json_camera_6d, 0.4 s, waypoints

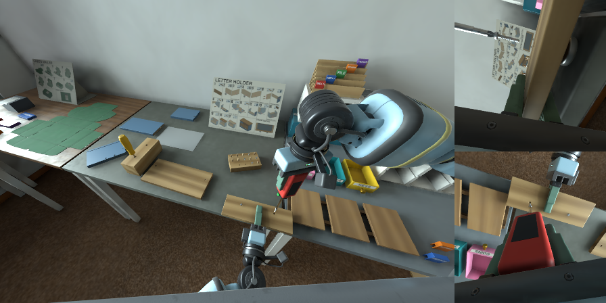R 168 86 411, 0 71 70, -97 17 -17, 42. L 117 219 563, 25 -69 68, 0 70 71, 16. Base. Head -3 45. Camera 1345, 0 -71 -70
{"right": {"position": [0.168, 0.086, 0.411], "rotation": [0.241, 0.684, -0.689, -0.971, 0.172, -0.169], "gripper": 0.042}, "left": {"position": [0.117, 0.219, 0.563], "rotation": [0.968, 0.174, -0.178, 0.004, 0.704, 0.710], "gripper": 0.016}, "base": [0.000, 0.000, 0.000], "head": [-0.052, 0.778]}

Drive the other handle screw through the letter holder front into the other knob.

{"right": {"position": [0.171, 0.075, 0.389], "rotation": [0.240, 0.684, -0.689, -0.971, 0.171, -0.169], "gripper": 0.032}, "left": {"position": [0.116, 0.218, 0.558], "rotation": [0.969, 0.173, -0.179, 0.005, 0.704, 0.710], "gripper": 0.000}, "base": [0.000, 0.000, 0.000], "head": [-0.052, 0.778]}
